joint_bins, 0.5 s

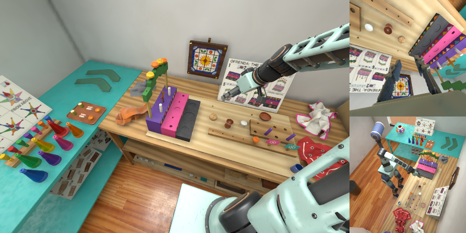R joints 43 18 43 116 15 32 -57, 535 49 295, 35 32 -88, -67 74 0, 45. Torso joints 441. Base. Camera -8 158 751, 59 19 -79, 30 -95 0

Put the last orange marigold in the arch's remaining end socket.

173 167 125 121 120 135 55 83 128 128 128 128
